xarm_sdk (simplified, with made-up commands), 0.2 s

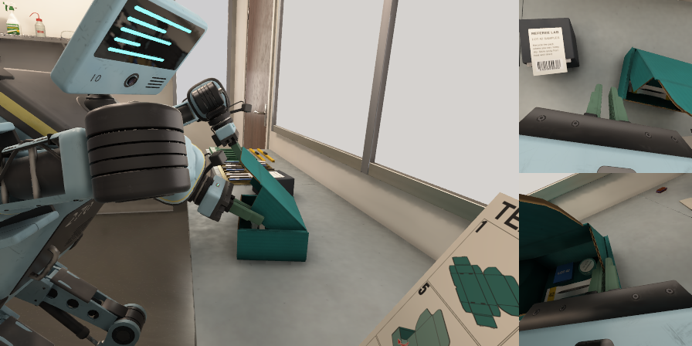R 517 -98 94, 90 0 -44, -3 -100 -5, 2. L 480 179 153, 52 1 -85, 2 -100 0, 14. Base. Camera 497 -709 351, 3 97 -25, 100 -2 5
right.set_servo_cartesian([517.2, -98.2, 94.1, -174.1, -63.5, -6.8])
right.set_gripper_position(19)
left.set_servo_cartesian([479.9, 179.0, 152.7, 179.7, -31.3, 1.3])
left.set_gripper_position(106)
base.move(0.0, 0.0, 0.0)

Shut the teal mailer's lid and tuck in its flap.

right.set_servo_cartesian([517.9, -98.9, 91.6, -174.0, -62.7, -7.0])
right.set_gripper_position(0)
left.set_servo_cartesian([485.9, 175.8, 199.7, 179.7, -20.0, 1.3])
